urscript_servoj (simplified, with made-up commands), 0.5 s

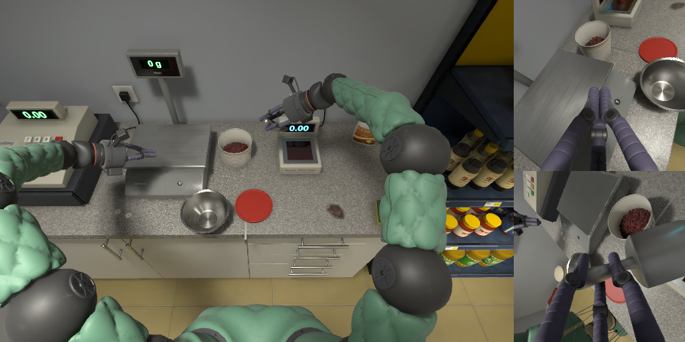R joints 0 40 12 64 34 58 102, 692 -37 1170, 16 74 -65, 88 -41 -26, 29. L joints 34 31 8 84 49 60 71, 606 339 1111, 45 -72 -53, -74 -63 22, 2. Torso joints 321. Camera 50 1 1783, 59 0 -81, -1 -100 0
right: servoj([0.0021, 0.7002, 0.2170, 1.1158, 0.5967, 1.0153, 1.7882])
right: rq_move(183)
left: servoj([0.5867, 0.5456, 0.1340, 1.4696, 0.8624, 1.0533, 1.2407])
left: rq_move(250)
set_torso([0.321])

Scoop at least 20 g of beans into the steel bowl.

right: servoj([-0.1186, 0.8377, 0.1736, 0.9999, 0.7115, 0.8893, 2.2304])
right: rq_move(254)
left: rq_move(255)
